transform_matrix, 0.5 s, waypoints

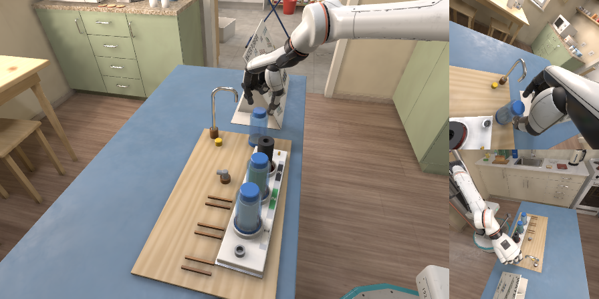R 641 -413 165, 1 0 -100, 87 -50 1, 35, tips 22 28 176, 21 107 178, 9 62 105, -14 57 94, -30 56 84. Base. Camera 543 294 606, 22 -72 -66, -96 -28 -2
matrix: 0.499 0.867 0.006 0.641 0.867 -0.499 -0.001 -0.413 0.002 0.006 -1.000 0.165; gripper: 0.035; thumb: 0.022 0.028 0.176; index: 0.021 0.107 0.178; middle: 0.009 0.062 0.105; ring: -0.014 0.057 0.094; little: -0.030 0.056 0.084
base: 0.000 0.000 0.000

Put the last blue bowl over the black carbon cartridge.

matrix: 0.499 0.867 0.006 0.640 0.867 -0.499 -0.001 -0.412 0.002 0.006 -1.000 0.145; gripper: 0.025; thumb: 0.021 0.035 0.176; index: 0.021 0.100 0.178; little: -0.030 0.055 0.084
